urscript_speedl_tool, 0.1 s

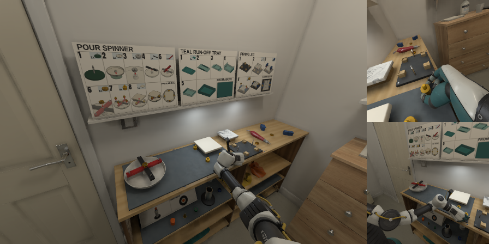R 349 594 709, 3 64 77, 100 0 -4, 12, tips 15 27 124, 15 65 125, 6 44 73, -10 40 65, -21 40 58. Base. Head -38 24. Camera 618, 1 44 90, 100 -2 0

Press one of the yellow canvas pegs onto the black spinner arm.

speedl(in_tool([0.027, 0.002, -0.019, 0.00, 0.00, 0.00]), a=5)
rq_move(255)
set_thumb([0.001, 0.022, -0.008])
set_index([0.001, -0.022, -0.008])
set_middle([0.000, 0.000, -0.015])
set_ring([0.000, -0.003, -0.013])
set_little([0.000, 0.000, -0.013])
set_base([0.000, 0.000, 0.00])
set_head([0.00, 0.00])
